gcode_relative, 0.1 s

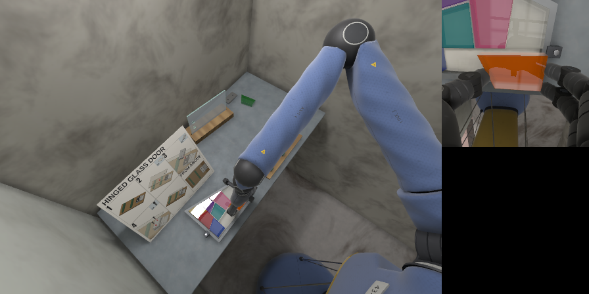R 583 -84 60, 0 0 -100, 2 -100 0, 70, tips 0 -46 176, 15 47 178, -15 46 178. Base. Camera 465 131 990, 34 -35 -88, -77 -64 -4

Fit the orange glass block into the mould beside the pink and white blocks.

G91 G1 X0.5 Y0.5 Z-2.0 A0.0 B0.0 C0.0 S55.4
